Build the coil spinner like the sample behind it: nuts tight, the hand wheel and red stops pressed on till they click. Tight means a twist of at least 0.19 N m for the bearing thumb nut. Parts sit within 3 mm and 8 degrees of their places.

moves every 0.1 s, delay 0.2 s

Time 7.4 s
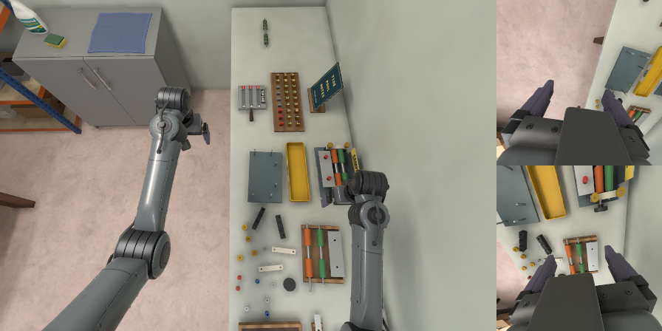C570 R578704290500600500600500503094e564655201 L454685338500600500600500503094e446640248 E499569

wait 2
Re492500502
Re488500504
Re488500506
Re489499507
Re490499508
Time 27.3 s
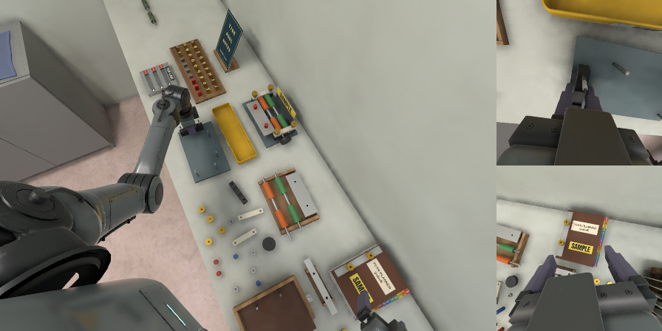C568 R587678220538582543575500434094e495641147 L442719375500600500538500407026e434645288 E542569

L508461491500502500500
L515468480500505500500
L524482468499512500500
L530493459499520500500
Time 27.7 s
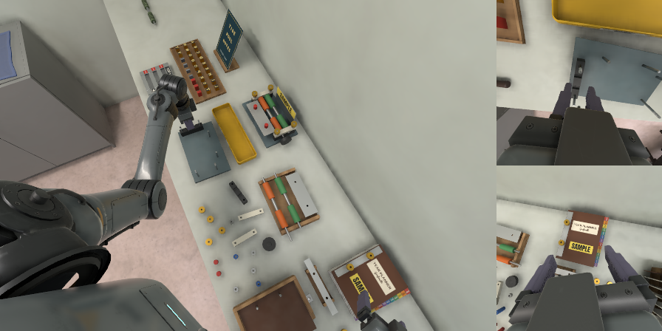C568 R586678220538582543575500434094e495641147 L443704374500600500537500407030e437647283 E542569

L534499455500526500500
L534500453500530500500
L534500454500532500500
L534500455499532500500
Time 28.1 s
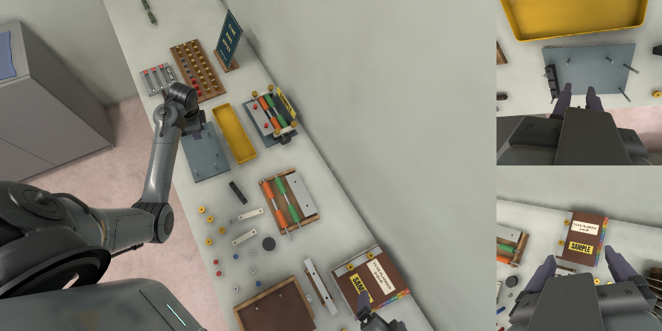C568 R587678220538582543575500434094e495641147 L455699357500600501510501400030e441650269 E542569

L534501454499532500500
L534501455500532500500
L534501455500531500500
L533503456499530500500
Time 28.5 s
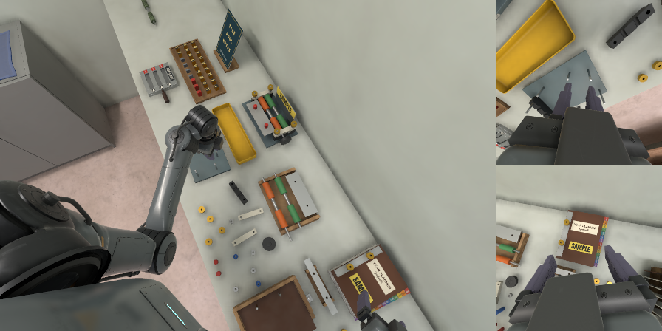C568 R587678220538582543575500434094e495641147 L470699337500600501461500408030e444651253 E542569

L530511460499525499500
L525519467499517499500
L515523480500509500500
L507523491500504500500
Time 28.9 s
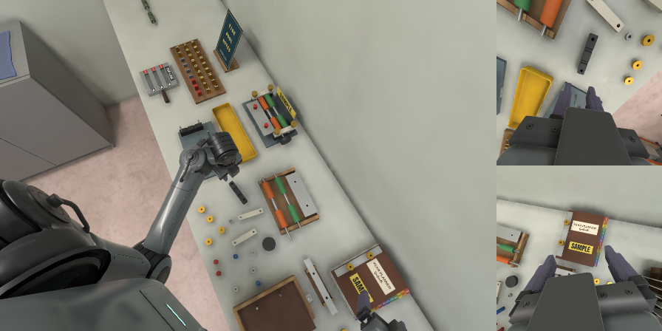C568 R587678220538582543575500434094e495641147 L485701317500600501425500433030e441651243 E542569

L501518498
L500512500
L500506500
hold
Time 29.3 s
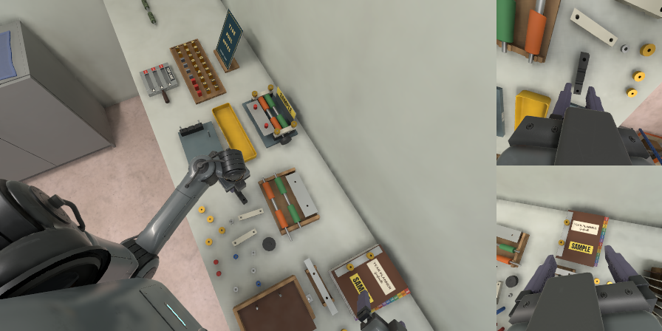C568 R587678220538582543575500434094e495641147 L489710312500600501420500441030e433651246 E542569

hold
hold
hold
L500507500
L500514500
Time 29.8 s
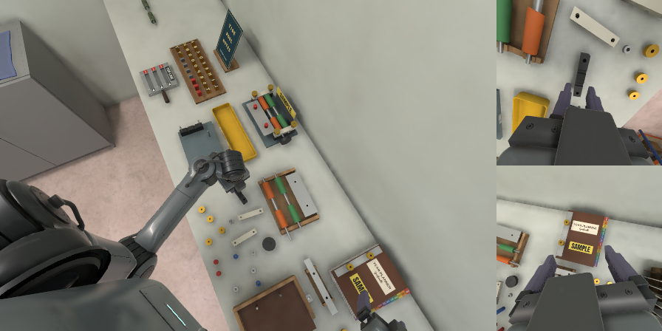C568 R587678220538582543575500434094e495641147 L489712312500600500420500440030e432651247 E542569

L499519500
L500522500
L500518500
L500512500
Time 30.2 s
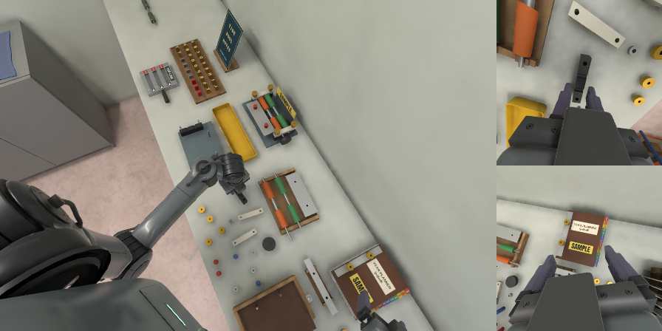C568 R587678220538582543575500434094e495641147 L489719311500600500420500440030e429651250 E542569

L500506500
hold
hold
L500500500500500500470
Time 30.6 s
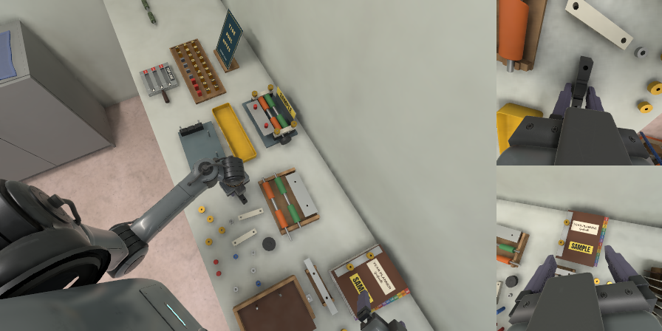C568 R587678220538582543575500434094e495641147 L489723311500600500420500440030e426651254 E542569

hold
hold
hold
hold
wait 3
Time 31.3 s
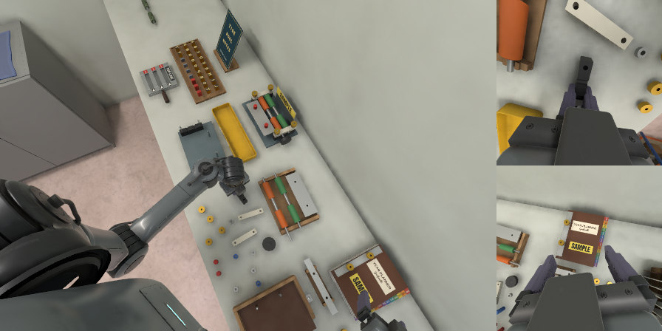C568 R587678220538582543575500434094e495641147 L489723311500600500420500440017e425651254 E542569

L500493500
L501484500
L501472500
L500461501
L497459502
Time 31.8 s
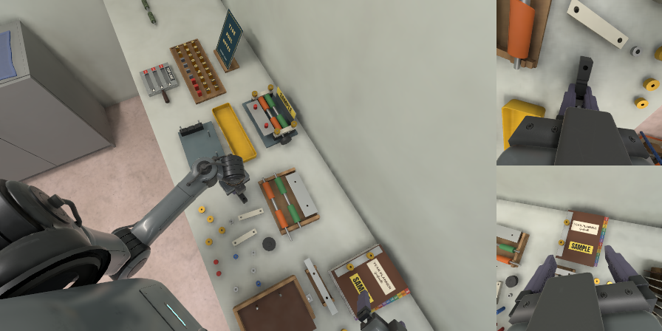C568 R587678220538582543575500434094e495641147 L489718311500600500420500440017e427651252 E542569

L492463504500498500500
L485473507500488500500
L479484510500478501500
L477492511499471501500
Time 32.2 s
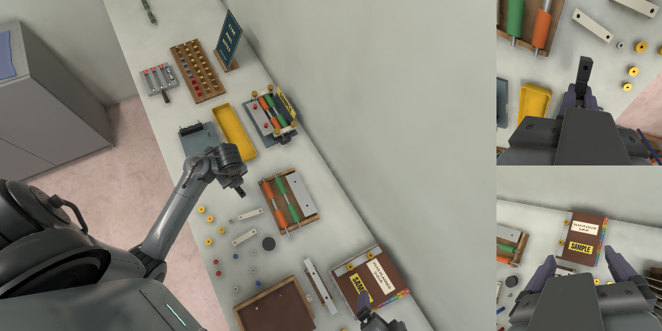C568 R587678220538582543575500434094e495641147 L487701313501600501422501437017e439651241 E542569

L478497512500468500500
L479500512500467500500
L478500511500467500500
L479500511500467500500
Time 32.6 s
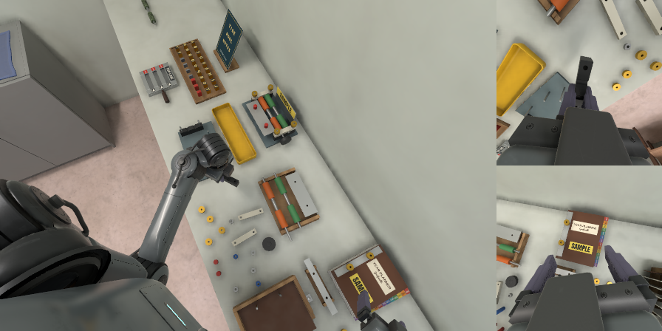C568 R587678220538582543575500434094e495641147 L477698318500600500457500410017e441650239 E542569

L479500511500467501500
L478500512500467501500
L478500512501469500500
L479502511501477500500
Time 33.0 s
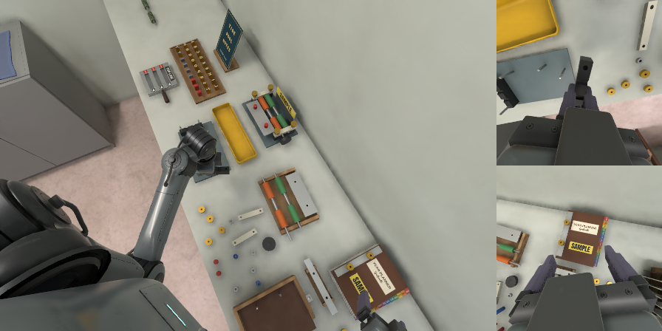C568 R587678220538582543575500434094e495641147 L467699323500600500507500400017e439650239 E542569

L481504509500486500500
L487506507500493500500
L494507504
L498505501
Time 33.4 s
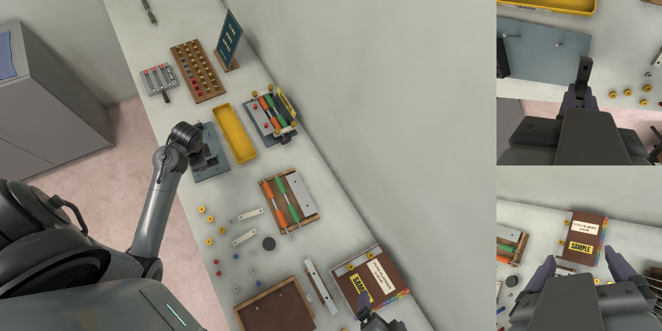C568 R587678220538582543575500434094e495641147 L459700327500600500537500407017e438650240 E542569

L499501500
hold
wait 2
L500504500
L500509500
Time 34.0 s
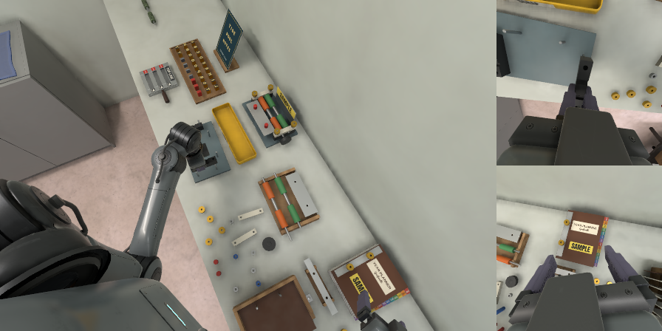C568 R587678220538582543575500434094e495641147 L458701328500600500538500408017e437651241 E542569

L500513500
L500514500
L500513500
L500510500
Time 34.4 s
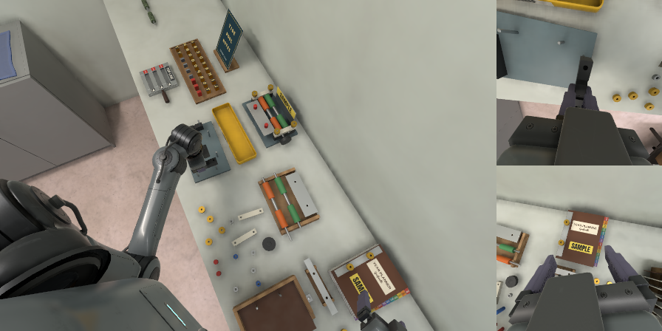C568 R587678220538582543575500434094e495641147 L457705328500600500538500407017e435651241 E542569

L500505500
hold
hold
L500504500
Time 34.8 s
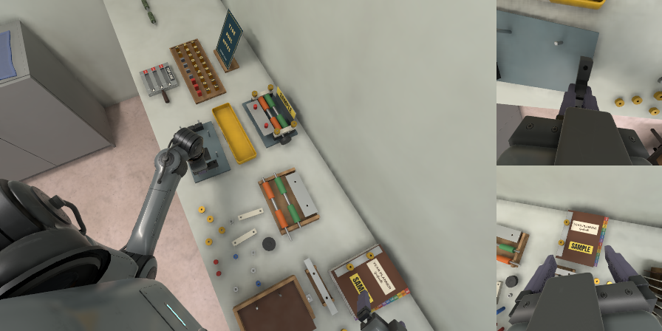C568 R587678220538582543575500434094e495641147 L458709328500600500538500407017e434651241 E542569

L500509500
L499513500
L500516500
L500516500
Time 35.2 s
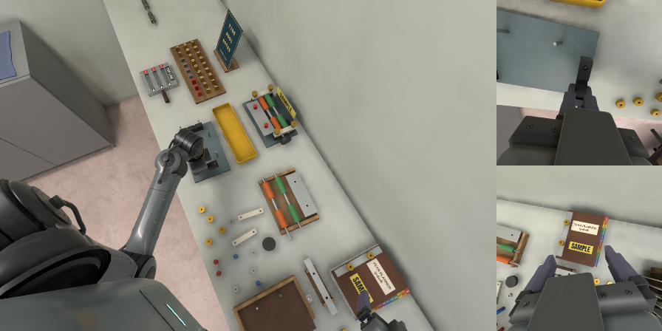C568 R587678220538582543575500434094e495641147 L458711328500600500538500407017e433651242 E542569

L500515500
L500511500
L500507500
hold
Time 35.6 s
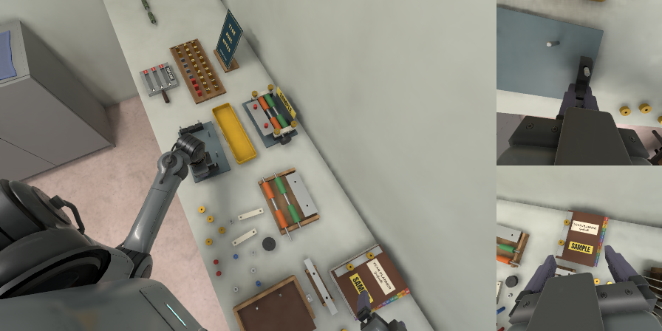C568 R587678220538582543575500434094e495641147 L457718328500600500538500407017e430651243 E542569

L500501500
hold
hold
L500501500500500500510
L500501500500500500509
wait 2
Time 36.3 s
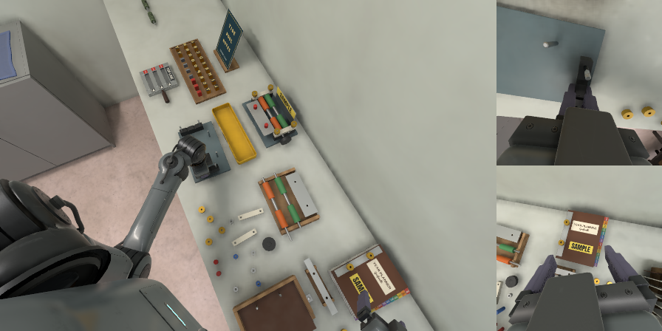C568 R587678220538582543575500434094e495641147 L457720328500600500538500407017e430651244 E542569

hold
hold
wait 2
L500492500
L500483500
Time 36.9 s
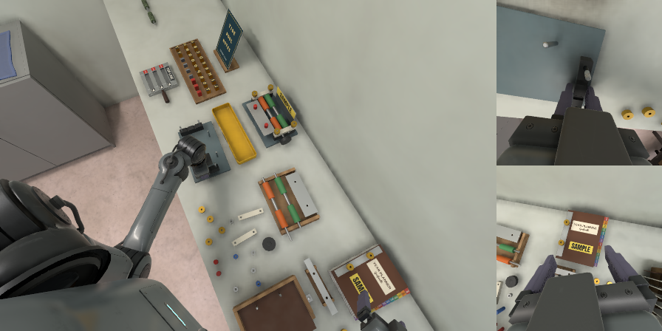C568 R587678220538582543575500434094e495641147 L457720328500600500538500407026e430651244 E542569

L501470499
L502460496
L506461487500499500500
L510469475499498500500
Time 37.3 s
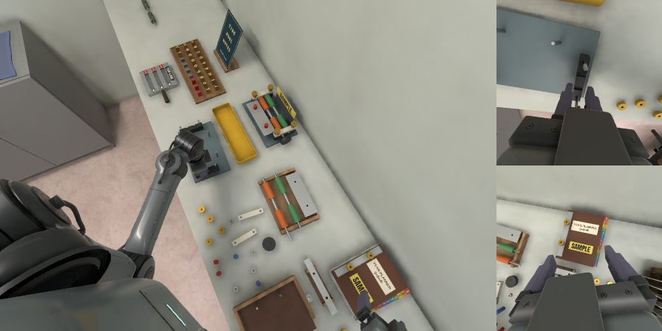C568 R587678220538582543575500434094e495641147 L458710327500600500538500407026e432651242 E542569

L515483461499494500500
L521494451500490500500
L522499447500487500500
L522500447500485500500
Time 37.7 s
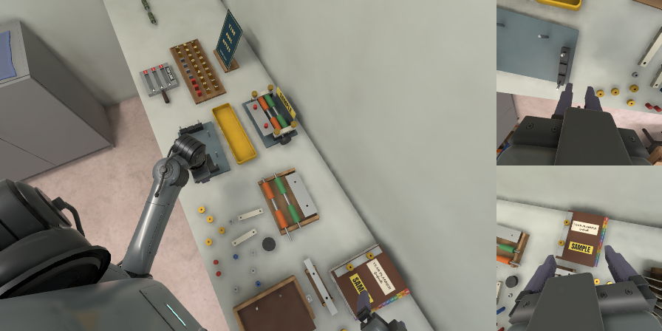C568 R587678220538582543575500434094e495641147 L463699314500600500544500410026e434649232 E542569

L523500447499484500500
L523501446499484499500
L524501446500484499500
L523501446500484500500
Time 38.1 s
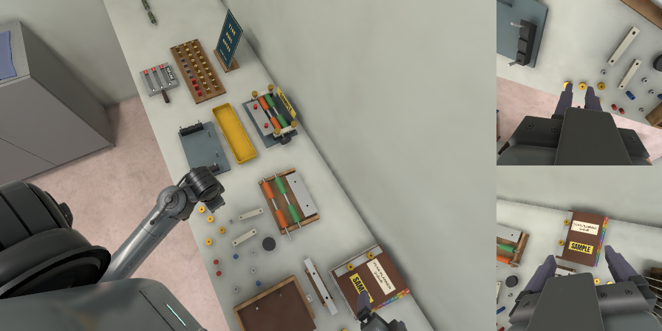C568 R587678220538582543575500434094e495641147 L473699291499600500563501422026e415644225 E542569

L523501446499484499500
L524503447499485499500
L521510451499488500500
L517518459499491500500
